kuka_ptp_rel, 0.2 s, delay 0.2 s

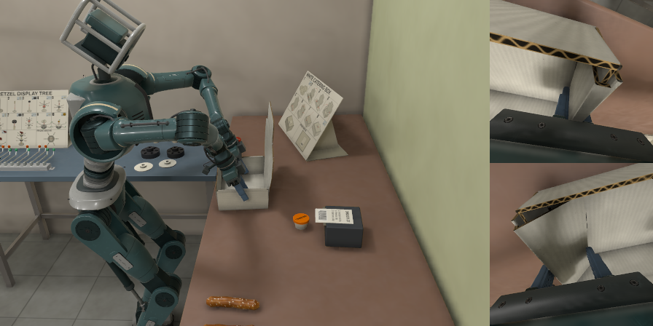R joints 103 25 -128 113 -121 58 -78, 464 -106 58, 42 -2 -91, 3 100 0, 55. L joints 86 35 -114 110 -131 63 -92, 477 124 24, 43 -2 -90, 4 100 0, 9. Torso joints 386. Base. Camera 438 -1432 872, 2 88 -47, 100 -5 -4

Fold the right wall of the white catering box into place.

R: PTP_REL {A1 -1.96, A2 1.43, A3 0.39, A4 0.02, A5 -2.41, A6 0.42, A7 -0.14}
R: GRIP(45.1)
L: PTP_REL {A1 -0.12, A2 -0.11, A3 -0.04, A4 -0.14, A5 -0.09, A6 -0.05, A7 0.04}
L: GRIP(6.5)
SET_torso({t1 1.0})
